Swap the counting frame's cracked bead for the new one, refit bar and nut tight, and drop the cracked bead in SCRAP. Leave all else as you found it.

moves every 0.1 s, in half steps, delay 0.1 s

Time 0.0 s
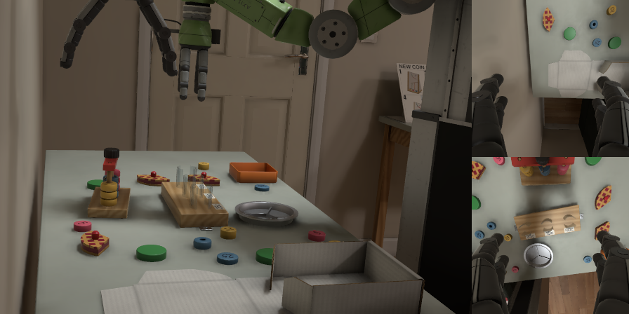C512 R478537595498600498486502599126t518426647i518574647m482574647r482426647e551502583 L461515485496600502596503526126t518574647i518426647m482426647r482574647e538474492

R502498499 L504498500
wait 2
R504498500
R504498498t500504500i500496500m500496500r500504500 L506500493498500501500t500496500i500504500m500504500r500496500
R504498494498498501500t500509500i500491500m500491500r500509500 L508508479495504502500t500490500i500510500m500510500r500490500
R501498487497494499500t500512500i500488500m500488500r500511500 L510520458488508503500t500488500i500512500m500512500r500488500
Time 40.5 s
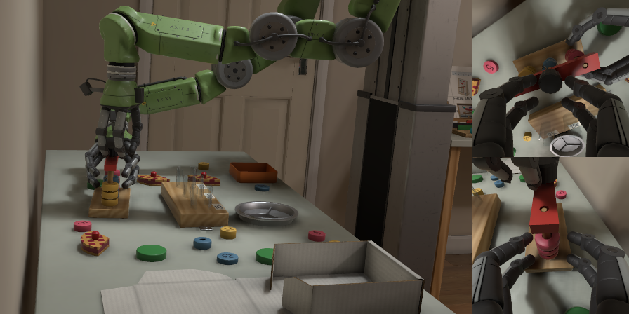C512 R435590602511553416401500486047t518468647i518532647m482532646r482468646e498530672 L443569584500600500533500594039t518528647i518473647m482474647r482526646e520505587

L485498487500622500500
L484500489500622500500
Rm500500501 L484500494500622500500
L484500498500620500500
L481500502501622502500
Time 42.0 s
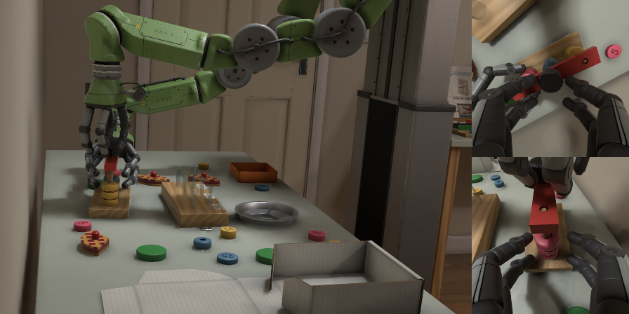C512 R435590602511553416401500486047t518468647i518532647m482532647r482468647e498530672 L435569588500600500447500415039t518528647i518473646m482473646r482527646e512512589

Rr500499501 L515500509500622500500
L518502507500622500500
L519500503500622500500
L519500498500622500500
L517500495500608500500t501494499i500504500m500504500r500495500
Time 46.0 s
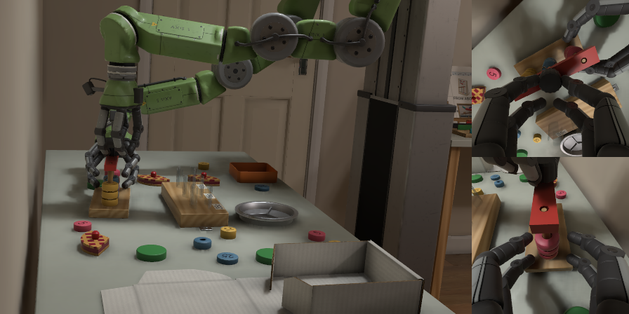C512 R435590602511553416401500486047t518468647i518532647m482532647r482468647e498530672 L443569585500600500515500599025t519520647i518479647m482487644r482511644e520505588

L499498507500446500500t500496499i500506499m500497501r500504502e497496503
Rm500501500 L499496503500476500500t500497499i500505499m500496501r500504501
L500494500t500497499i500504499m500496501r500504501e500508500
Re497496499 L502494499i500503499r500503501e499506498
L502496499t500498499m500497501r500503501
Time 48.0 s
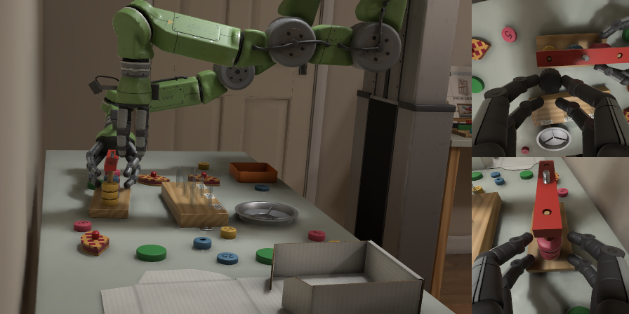C512 R436588601511559420401500486047t518468647i518532647m482533647r482467647e502530671 L455567569499600500495500600026t519521647i518478647m482483646r482516646e533509581

R506470478542498506500r500501500 L555546421499518498500t500494499i500508498m500504499r500496499
R505472476544500507500r500502500 L552556425497518499500t500492498i500512496m500507498r500493498
R505474476544500507500 L551560427498518501500i500513496m500508498r500493498
R505474476546500506500 L548560431500518500500t500494498i500510497m500503499r500497499
R504472474547500508500 L544560437500516500500t500495499i500508498m500498501r500502501
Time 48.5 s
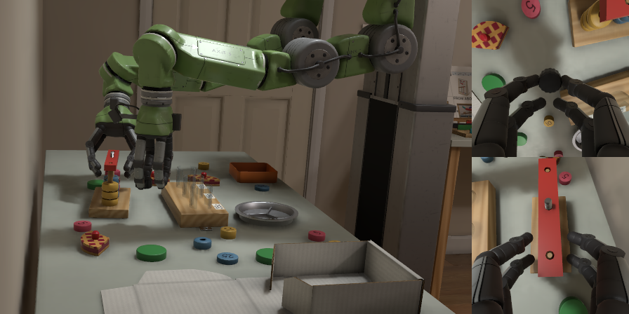C512 R437582596508585447401500485047t518468647i518532647m482532647r482468647e502523662 L468580550500600500512500599025t519520647i518479647m482488644r482510644e542519576

R504474474547498508500 L535560450498512501500t500496498i500506498m500495501r500505501
R505474476546498506500 L527560466498510501500t500497499i500505499m500495502r500505502
R506476478544500505500 L516550482t500497499i500504499m500496501r500504501
R506478478542500506500 L506540493t500498499i500503499m500497501r500503501
R505482482533500505500 L502528499
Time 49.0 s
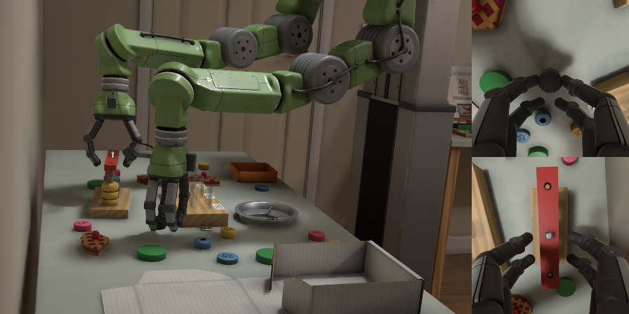C512 R438577591503598481401500485047t518468647i518532647m482532647r482468647e498513649 L475594540500600501520499598026t519521647i518478647m482484646r482515646e544524574

R504486489523500503500 L501516502m500498500r500502500
R503492497514500502500t500506500i500494500m500494500r500506500 L502506504t500499500i500502500m500499500r500501500
R503498501t500512500i500488500m500489500r500512500 L502502504t500500501i500500501m500501500r500499500
Rt500513500i500488500m500488500r500512500 L502502504t500501500i500499500m500501500r500499500
Rt500506500i500489500m500488500r500511500 Lt500501500i500498500m500499500r500501500
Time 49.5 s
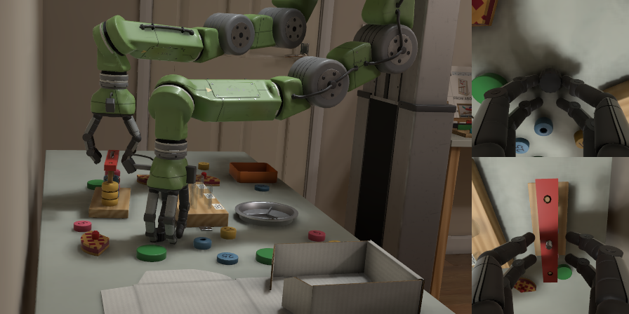C512 R438575589500600501401500485032t518476647i518525647m482526647r482475647e496507640 L475598539500600500520500598027t519522647i518478647m482482646r482517646e544525574

Rt500505500i500494500m500495500r500506500 Lt500502500i500497500m500497500r500503500
Rt500502500i500499500r500502500 Lt500503500i500496500m500496500r500504500
Rt500509497i500490496m500491496r500510496 Lt500509500i500490500m500490501r500511501
Rt500515494i500480491m500481492r500520491 Lt500510500i500489500
Rt500517492i500476489m500477490r500523489 Lt500510500i500489500r500508501
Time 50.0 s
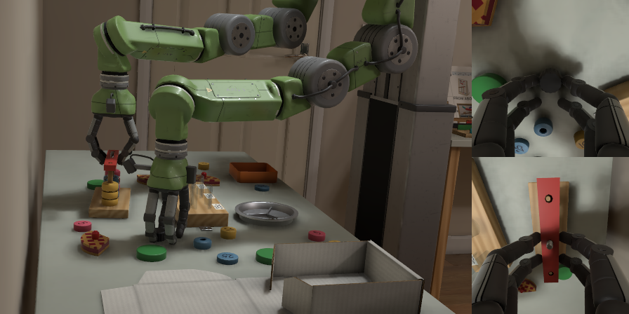C512 R438575589500600501401500485020t518482647i518518647m482518646r482482647e496507640 L475598539499600500520500598037t519527647i518473646m482476646r482523646e544525574

Rt500517492i500476489r500523489 Lt500504499m500495500r500505500
R502500504t500517492i500475488m500477489r500524489 Lt500499500m500495500r500505500
Rm500476489 Lt500496500i500501500m500495500r500505500
Li500503500
hold
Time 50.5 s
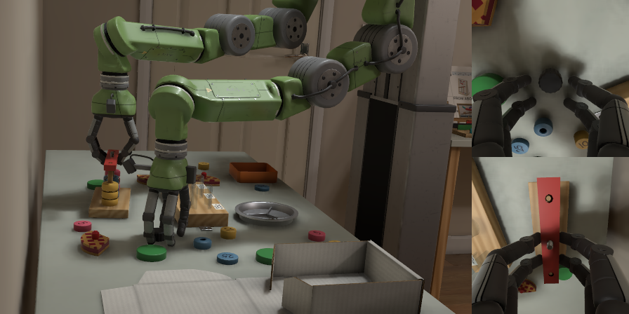C512 R439575589500600500401500485018t518483646i518517646m482517645r482483646e496507640 L475599539500600500520500598049t519530647i518466646m482470646r482530646e544525574

R501498502 Li500504501r500502501
R501494502 L501494502m500499501
R501490502 L502486504i500503500m500500501
R501484502 L501472502m500502500r500499500
R502476504 L501458502500502500500r500498500
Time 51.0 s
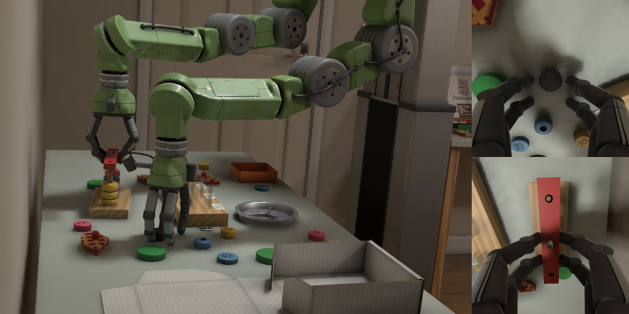C512 R438573589500600501401500485018t518483646i518517646m482517645r482483646e496506640 L475596540500600500520500598043t519529647i518470647m482469647r482532647e544525574

R502468504 L499444507503508501500
R502464505 L495438513508514503500
R501464522 L483436527514524507500
R501468541 L472440541519530509500
R500480570 L458444558523538512500
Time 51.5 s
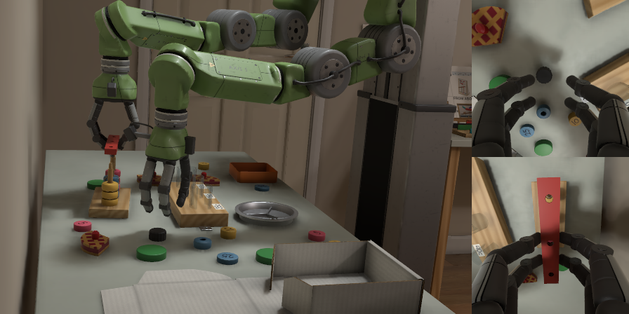C512 R438565593499600500401500485018t518483646i518517646m482517645r482483646e498504643 L471581545496599509536493593043t519529647i518470647m482470647r482530647e544519574

R500490594 L449450568524540514500e469482494
R499498612 L444454577523542518500e468488497
R499500616 L444456577524542520500
R500502614e519526557 L442458578523542523500
R499504603e517526549 L442462578524542524500e478494499
